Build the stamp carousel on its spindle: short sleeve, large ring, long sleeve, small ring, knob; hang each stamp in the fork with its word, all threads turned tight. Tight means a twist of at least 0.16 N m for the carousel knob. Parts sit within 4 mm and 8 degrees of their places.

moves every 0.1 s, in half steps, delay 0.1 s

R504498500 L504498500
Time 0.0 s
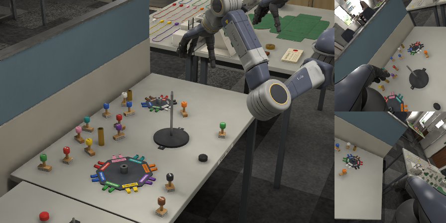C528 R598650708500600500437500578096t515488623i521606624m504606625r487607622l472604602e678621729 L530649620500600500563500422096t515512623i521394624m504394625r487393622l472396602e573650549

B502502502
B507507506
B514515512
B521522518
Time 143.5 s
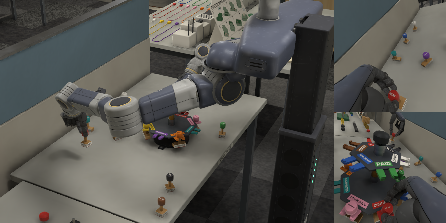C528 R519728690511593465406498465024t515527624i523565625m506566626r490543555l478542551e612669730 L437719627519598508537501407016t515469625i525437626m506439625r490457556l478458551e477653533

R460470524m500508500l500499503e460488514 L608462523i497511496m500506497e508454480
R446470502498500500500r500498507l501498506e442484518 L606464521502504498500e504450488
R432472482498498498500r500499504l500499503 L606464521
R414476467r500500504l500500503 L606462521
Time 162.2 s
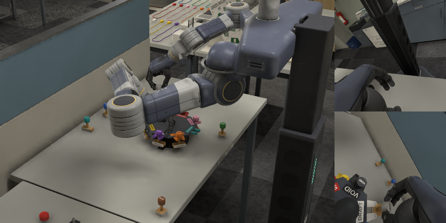C528 R496704685499598521400498503017t515531624i524563625m506563625r490543556l478542551e574648734 L497707597503599485401500483041t515481625i524425625m507426625r490460566l479461559e480654529

L517524382510538500500e567450418
L517532386510538498500e568452430
L515542396510536498500e568478440
Re498500498 L511548416508530498500e558502456
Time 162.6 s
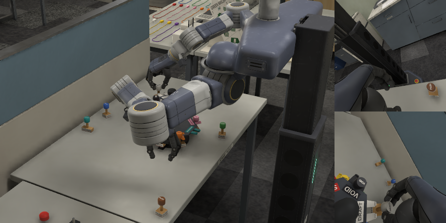C528 R496704685499598521400498503017t515531624i524563625m506563625r490543556l478542551e574648734 L500712571499600495401500513041t515481625i524425625m507426625r490460566l479461559e495647510

L506550436506522498500
L500548458502512500500
L498540476500504500500
L500524490500502500500
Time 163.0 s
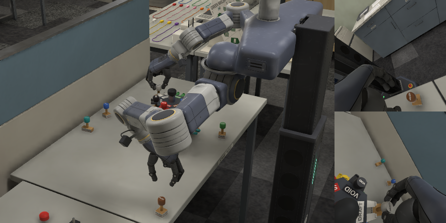C528 R496704685499598521400498503017t515531624i524563625m506563625r490543556l478542551e574648734 L501724556500600500404500530041t515481625i524425625m507426625r490460566l479461559e506650503

hold
hold
hold
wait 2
R504500502
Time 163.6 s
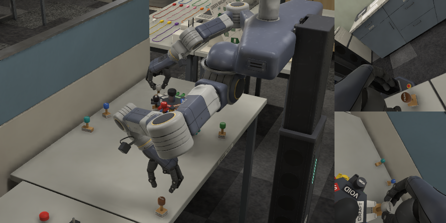C528 R496704685499598521400498503017t515531624i524563625m506563625r490543556l478542551e574648734 L501726556500600500405500530041t515481625i524425625m507426625r490460566l479461559e506651503

R504502504 L502498502
hold
hold
hold
R508498490500504502500 L498522492t500494499i500504500m500505500
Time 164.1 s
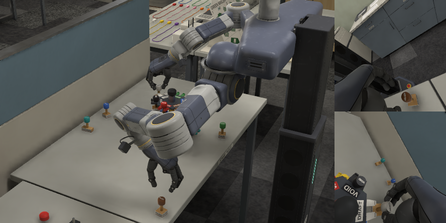C528 R496705686499598521400498503017t515531624i524563625m506563625r490543556l478542551e574648735 L501726556500600500405500530041t515481625i524425625m507426625r490460566l479461559e506651503

R514500482502508502500 L496544486e500514500
R518500476 L498548484t500495500i500504500m500505500
R518500474 L498540486t500497500i500504500m500505500
R516502478 L498522492t500497500i500504500m500505500
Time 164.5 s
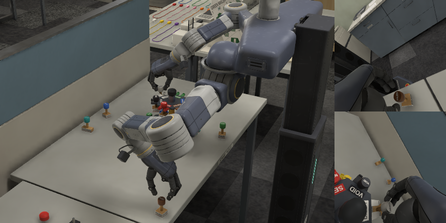C528 R498705682499598522400497506017t515531624i524563625m506563625r490543556l478542551e572649734 L500734553500600500405500530031t515476624i524429625m507431625r490460566l479461559e506653503

R514504482 L502506498t500497500i500504500m500505500
R510506488 Lt500497500i500504500m500505500
R506506492 Lt500497500i500504500m500505500
R504504496 Lt500499500i500504500m500502500
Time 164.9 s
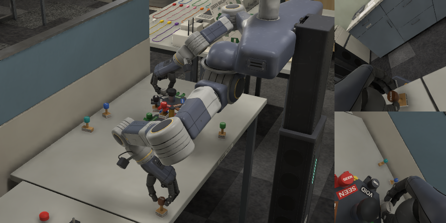C528 R501706678499598522400497506017t515531624i524563625m506563625r490543556l478542551e569650733 L500737552500600500405500530021t515472624i524435625m507437625r490460566l479461559e507655503

Lt500501500i500504500m500499500
Li500504500
Lt500499500i499500500m500501500
Lt500493499i499500500m500504499r500500499
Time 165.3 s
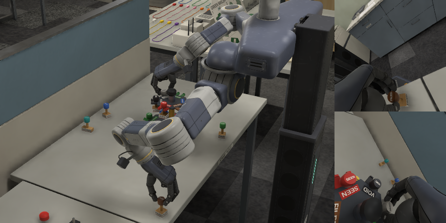C528 R501706678499598522400497506017t515531624i524563625m506563625r490543556l478542551e569651733 L500737552500600500405500530021t515474624i524439625m507437626r490460566l479461559e507655503

L500496500t501491498i499502499m500505498r500500497l500500498
L502478500t500493498l500500497
L502458500t500493498i500503499r500500497
L502454500t500491498i500504499m499505498r500500497l501499497
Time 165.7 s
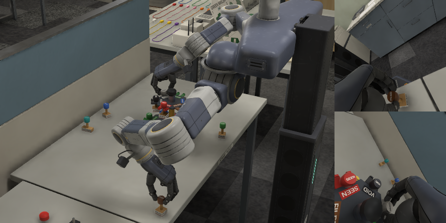C528 R501706678499598522400497506017t515531624i524563625m506563625r490543556l478542551e569651733 L500734552500600500405500530018t515472624i523438625m507438625r491460563l479461557e507652503

L502460500r500500497
L502476500r500500497l501499498
L502490500t501491498r500500497l500500498
Rt501512497i499492498 Li499504499l500500498
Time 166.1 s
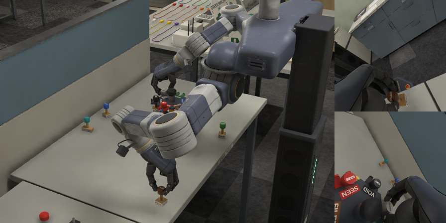C528 R501706678499598522400497506017t515531624i524563625m506563625r490543556l478542551e569651733 L500727552500600500405500530017t515471624i524439625m506438625r491460560l479460554e508650502

Lt501490498r499499498
Rt500509498i499494499m500496499 L504500504500498500500m500506498l500499499
R502498500t500503499i499499499m500499499 L510494524500490500500i499505498l500499499
R502494500t500500499i500501500m500501500e500490500 L516484548500482500500t500490497r500499499l500499499e480508510
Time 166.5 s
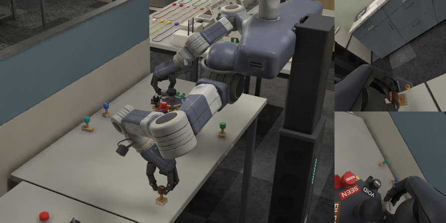C528 R501706678499598522400497506017t515531625i524563625m506563625r490543556l478542551e569651733 L500727553500600500404500530017t515471624i524439625m506438625r490460558l479460552e508650502

Rt500498500i500503500m500502500 L522476576500470500500t500489497r500499499e468510520
R504492504t500497500i500504500m500503500 L527470598500462500500r500498499l500499499e460516526
R504482518t500496500i500504500m500504500 L533466610500458500500t501488497e456522532
R502476532498502500500t500491500i500508500m500509500r500498504l501498502 L535464614500454500500e454520536
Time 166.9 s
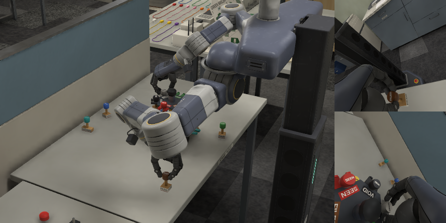C528 R501705678499598522400497506022t515528624i524566625m506565625r490543556l478542551e569649733 L504722568500600500400500509017t515471624i523439625m506439625r490458556l478458551e502652506

R490482540494510500500r500499504l501498505 L535462614500454500500e450516544
R476494546490518498500r500498507l501498505 L535464614502454500500e450516550
R456512548484526498500m500502500l500499502 L535464616502454500500e446508556
R440524548478534500500t501499500r499500503l500500502 L533464616502454500500e444502564
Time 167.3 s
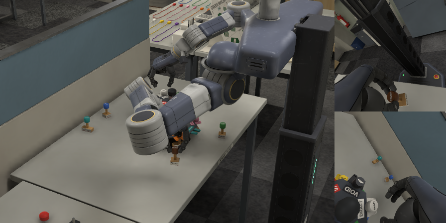C528 R498702686501598518401499514038t514520624i524574625m507574625r490541561l479539555e575648735 L512714593500600499403500475017t515471624i523439625m506438625r490457556l478458551e491656515

R432530546476540502500r500500502l500500502 L531464614502454500500e444490576
R426532540474544504500r500500502 L531466614502454500500e443478584
R424532528474546506500l500500502 L533466612502456500500
R422532518476546508500r500500501e446538474 L531468604502458500500
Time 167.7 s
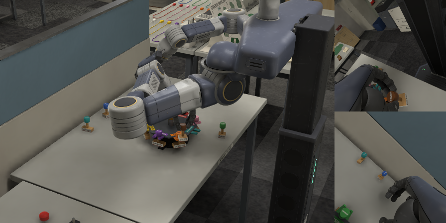C528 R483708696503600498409503542040t515520624i524574625m507574625r490541565l479539558e570655733 L518707618500600499417500444017t515471624i523439625m506438625r490457556l478458551e478653532

R418534503476546510500e442538468 L521478590502466500500
R418534491478546512500e438538462 L510490574504474502500
R420534482478546514500e436536456 L496504558504484502500
R420530474480546518500e438534452 L488514540502494500500
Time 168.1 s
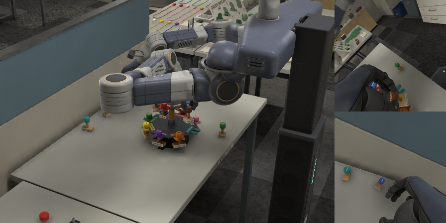C528 R465716697493598480429509569040t515519624i524574625m507574625r490541566l478539559e557664726 L523702639501600499434500425017t515471624i523439625m506438625r490457556l478458551e470646551

R422530466482548520500e438530446 L492512520
R424528460482548520500
R430526458484546520500
R438524460488542518500
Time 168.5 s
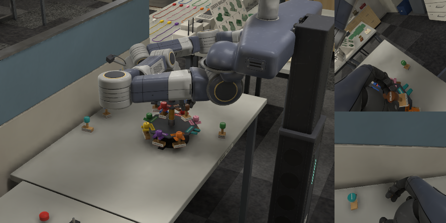C528 R446723690472592472456514589040t515519624i524574625m507574625r490541566l478539559e544670714 L521704644501600500436500423017t515471624i523439625m506438625r490457556l478458551e469647556

R452518468492532516500
R470512478494522512500
R486504490
hold
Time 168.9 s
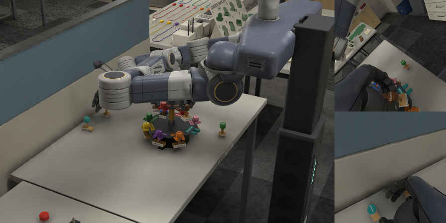C528 R434727683455586474478517596040t515519624i524574625m507574625r490541566l478539559e535674702 L521704644501600500436501423017t515471624i523439625m506438625r490457556l478458551e469647556

hold
hold
hold
hold
R486518492t500505500i500495500m500496500 L496500510500500502500
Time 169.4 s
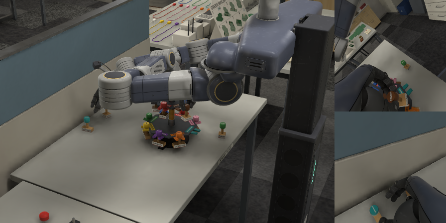C528 R434727683454585474478517596040t515519624i524574625m507574625r490541566l478539559e535674702 L521704644501600500436501423017t515471624i523439625m506438625r490457556l478458551e469647556

R468536484 L490500518502502504500
R466542484i500495500m500496500 L488500522
R472534486t500504500i500495500m500496500 L488500522500500500500
R484518492t500504500i500495500m500496500 L490500522
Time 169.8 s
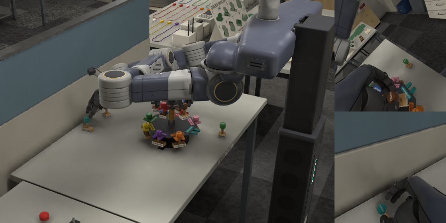C528 R428734681455585474478517596031t515524624i524569625m507570625r490541566l478539559e530675694 L519704647499600501436500423017t515471624i523439625m506438625r490457556l478458551e469648559

Rt500504500i500495500m500496500 L492502520
R504498502t500504500i500495500m500496500 L498504514500496500500
Rt499504500i500495500m500496500 L502504508500494500500
Rt499500500i500494500m500496500 L502504504
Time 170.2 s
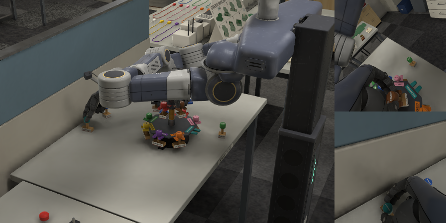C528 R425736680454585474478517596021t516528624i524563626m507566625r490541566l478539559e529676691 L517705651500600501437500423017t515471624i523439625m506438625r490457556l478458551e468649562

Rt500503499i499498499m500499500 L502504502500498502500
Rt501509498i499497499m500498499r500500499l501500499 L500502502
Rt501514496i499496498m499497498r500500497l501500497 L500500502500502500500
Rt501514496i499494498m499495498
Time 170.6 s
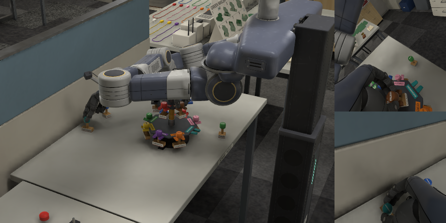C528 R425736680454585474478517596019t515529624i524561626m507564625r490541565l479539559e529676691 L516706652499600500438500421017t515471624i523439625m506438625r490457556l478458551e468649563

R502496500i499493498m500494498r500500497l501500497e496492498 L502500500
R502478500r500500497e496484504
R502458500l500501498
R504454500r500500497l500500498
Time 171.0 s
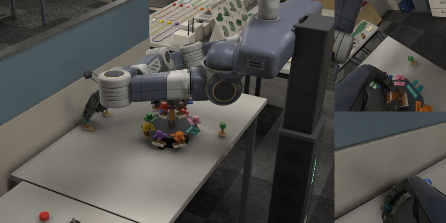C528 R425734680454585474478517596010t516535623i524557625m506562624r490540562l479539555e529674691 L516706652499600501437500422017t515471624i523439625m506438625r490457556l478458551e468649563

R502458500t500502500l500500498
R502474498t500501500i500498500m500499500r500501497l500501498
Rt499494503i501500501m500499502r500500507l500500506
Rt499495503i501499501l500499507
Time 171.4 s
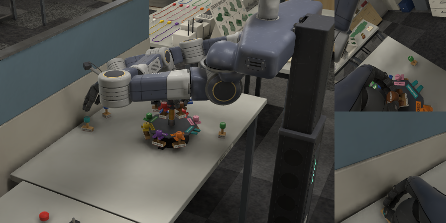C528 R425726679454585474478517596000t516542621i523554624m506558623r491541558l479540553e528671694 L516706652499600501437500422017t515471624i523439625m506438625r490457556l478458551e468649563

R502498500t499497502i500498501m500498501
Rt500502501i500497500m500496500
Ri500497500m500496500
Rt500504500m500496500
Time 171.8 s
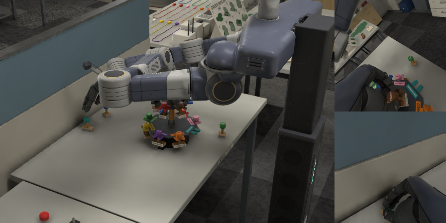C528 R425726679454585474478517596001t515538624i524552625m506556625r491540566l479539559e528671694 L516706652499600501437500422017t515471624i523439625m506438625r490457556l478458551e468649563

R514496506500498500500t500504500m500496500 L502498500t500494499i500502500m500504499
R534490516502496498500t500503499i499499499m500499499 L502496500t499500500i500501500m500501500
R560482528504492496500t500508497i498495498m500497498r499500498l500501498 L504494500t500501500i500499500m500499500
R582474539504488496500t501513495i498493498m499494497r500500497l501500497 L504492500t500502500i500497500m500497500
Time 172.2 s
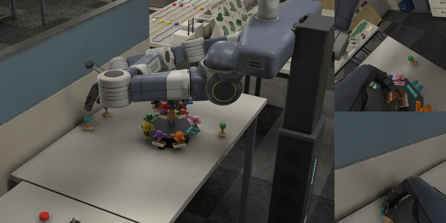C528 R430725682456586474476516596000t515541624i524551625m506552625r491540566l479539559e534672701 L516705652499600501437500422019t515472625i524439625m506438626r490457556l478458551e468649563

R598472549506486496500t500504499i500497500m500498500r500500497l501501497e575504586 L504484500t500503500i500496500m500496500
R606470551506486496500t500502499m500499500r500500497l501500498e583496585 L504468496t500507500i500492500m500491500r500501502l500501501
R608470551506484494500r500500497l500500498e590496575 L510462486t500508500i500490500m500490500r500503503l501503503
R608470551506484494500i499498499r500501498l500501498e596498565 L520468470m500493499r500502506l500501504
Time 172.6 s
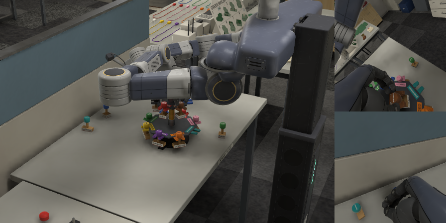C528 R449720691460588474468513594000t515542624i524550626m506551625r490540562l479540556e547673716 L516702652499600501437500422028t514476625i524434625m506433626r490458557l478458551e468647562

R608470551506484494500t501504499e600492557 L532482468r500501504l500501503
R606468551508484494500e602486549 L540500478500502500500r500500503l500499504
R608470551508484494500e608484541 L546518500500504500500t501500500i500499500r500500502l501501504
R608470551506486494500l500500501e614482533 L550532522500506500500r500500502l501501504
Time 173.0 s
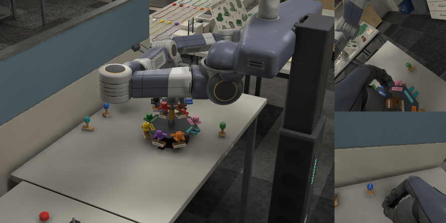C528 R472713702467591475458510590000t515541624i524550625m506551625r490541560l479541554e569671729 L522698647499600501437500422041t514481625i524426625m506426625r490460562l478460556e469644559

R606470553506486494500e618478523 L556546542498508500500r500500502
R606470553508484494500e620476511 L566556552500508498500r500500502
R608470551508484496500e628474499 L572562556500508500500r500500502
R608470549508486496500e630472487 L574562558500508500500
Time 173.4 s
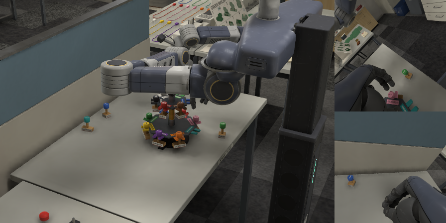C528 R495707714473593477448506585000t515542624i524550625m506551625r490541561l479541555e596667734 L535707655500600500433500426041t515481625i524425625m506426625r490460565l479461559e469647576

R606468549508486496500e626470473 L572560556502510500500
R606468549508486496500e624470459 L568558550502508500500
R602470547508486496500e620476447 L556548542502506500500
R598472543508486498500e606478437 L540534530502506500500
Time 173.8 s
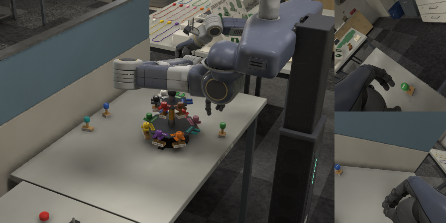C528 R519700725477595480440503580000t515542624i524550625m506551625r490541561l479541555e625661727 L550721668499600499428499431041t515481625i524425625m506426625r490460566l479461560e475654599

R584476537506488498500 L522520516
R560482526504492498500
R534488514504496498500
R514494506502498498500
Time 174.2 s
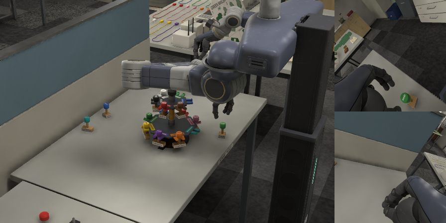C528 R537695733480596482433500574000t515542624i524550625m506551625r490541561l479541555e643657715 L556726672499600500426499433041t515481625i524425625m506426625r490460566l479461560e479658606

hold
hold
hold
hold
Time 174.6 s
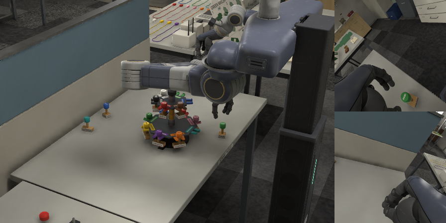C528 R539695735481597482432500574000t515542624i524550625m506551625r490541561l479541555e644657714 L556726673499600500426500432041t515481625i524425625m506426625r490460566l479461560e479658606

hold
R500498494
L502500496
hold
hold
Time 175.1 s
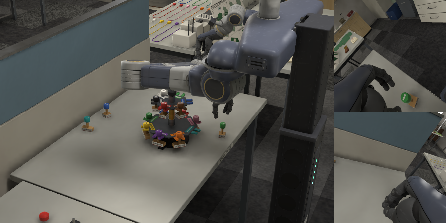C528 R539695734481597482432500574000t515542624i524550625m506551625r490541561l479541555e644657714 L556726672499600500426500432041t515481625i524425625m506426625r490460566l479461560e479658606

L500498496
L500502496t500495500i500504500m500504500
L504520492t500494500
L510540488i500504500m500504500
L512546486t500495500i500504500m500504500
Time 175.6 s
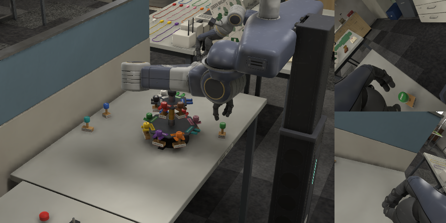C528 R539695734481597482432500574000t515542624i524550625m506551625r490541561l479541555e644657714 L557729671500600500426500432033t515477625i524429625m506429625r490460566l479461560e479659605

L510542486500500500500t500496500i500504500m500504500
L506524490t500495500i500504500m500504500
Lt500495500i500505500m500504500
Lt500495500i500504500m500504500
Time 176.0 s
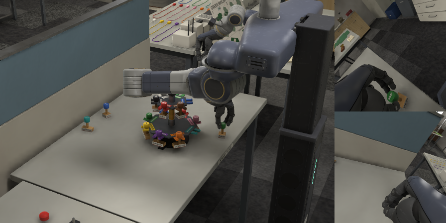C528 R539695734481597482432500574000t515542624i524550625m506551625r490541561l479541555e644657714 L558737670500600500426500432022t515471625i524434625m506434625r490460566l479461560e480664605

Lt499500500i500505500m500502500
Li500505500m500499500
Li500505500
Lt501493498i500500499m500502499
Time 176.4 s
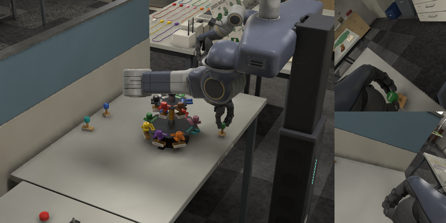C528 R539695734481597482432500574000t515542624i524550625m506551625r490541561l479541555e644657714 L558736670500600500426500432020t515472625i524439626m506435625r490460566l479461560e480664605

Lt502488497i499501499m500505499r500499498l500500498
Lt501492498i499500499m500504499r500500497
L502496498i499502499m500505498r500500497l501500497
L502478498t500493498i499503499m500506498r500500497
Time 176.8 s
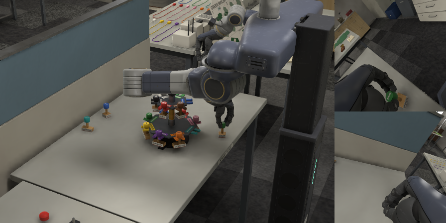C528 R539695734481597482432500574000t515542624i524550625m506551625r490541561l479541555e644657714 L558736670500600500426500432017t516468624i523439625m506434626r490460564l479461558e480664605

L500460498t500492498i500504499r500500497l501499497e494474502
L500454498t500491498r500500497e492466502
L502460498r500500497l500500498
L502476498m500506498r500500497l500500498
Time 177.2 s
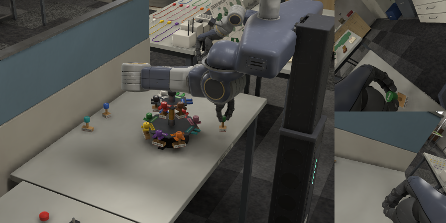C528 R539695734481597482432500574000t515542624i524550625m506551625r490541561l479541555e644657714 L558728670500600500426500432016t516468624i524440625m506435625r490460560l479460555e479660605

L500492496t500490497l500500498
Lr500499498l500499498
Lm499507497
L498498500i499503499r499499499l500499499
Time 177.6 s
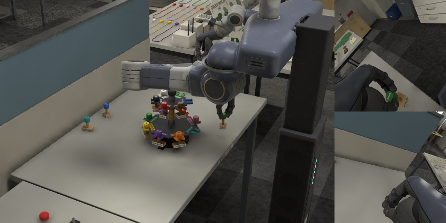C528 R539695734481597482432500574000t515542624i524550625m506551625r490541561l479541555e644657714 L558727670500600500426500432016t516468624i524440625m507435625r491459557l479460552e479658605

L484488508500504500500t500490497r499499499l500499499
L466474518500510500500
L444458532502516500500t500489497r500498499
L428446542502522500500
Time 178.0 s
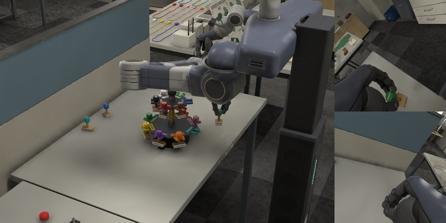C528 R539695734481597482432500574000t515542624i524550625m506551625r490541561l479541555e644657714 L551721674499600500422500438015t516468624i524440625m506435625r490458556l478459551e478657603

L420438546502524500500i499504499m500508497e498494498
L418438547504526502500e502492506
L424440546504524502500e508490518
L432448538502522500500e510484522
